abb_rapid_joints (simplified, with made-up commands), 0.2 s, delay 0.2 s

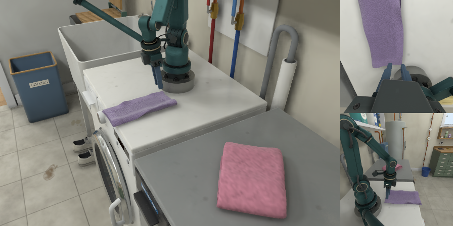R joints 9 -3 144 8 45 36, 118 -36 63, -9 11 -99, -78 -63 0, 25. Camera 990 275 595, -77 -24 -59, -29 96 0
MoveAbsJ [8.9,-2.6,144.0,7.9,45.2,36.3], v10, fine, tool0;
g_MoveTo 24.8;

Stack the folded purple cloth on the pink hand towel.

MoveAbsJ [7.8,-4.1,144.1,7.3,45.5,37.9], v30, fine, tool0;
